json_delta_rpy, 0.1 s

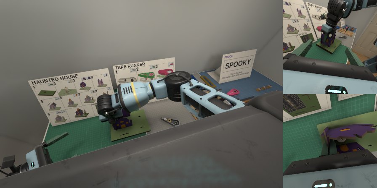R 404 57 58, 15 0 -99, -1 -100 0, 2. L 286 238 160, 45 -88 -14, -89 -46 -1, 109. Base. Camera 97 -21 624, 62 -18 -76, -28 -96 0

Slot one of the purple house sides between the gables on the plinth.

{"right": {"position": {"x": 0.4, "y": 0.2, "z": -2.8}, "grip": 0.00}}
